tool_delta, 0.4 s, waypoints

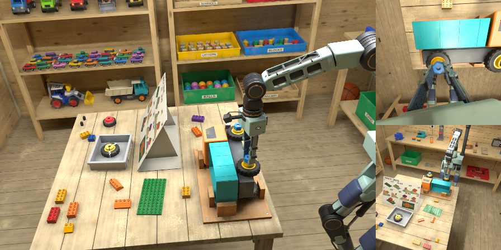R 182 804 942, 0 100 0, -29 0 96, 29. Base. Camera 1015, -3 57 82, 100 5 0

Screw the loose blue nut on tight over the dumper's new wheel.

R500500500500499498518
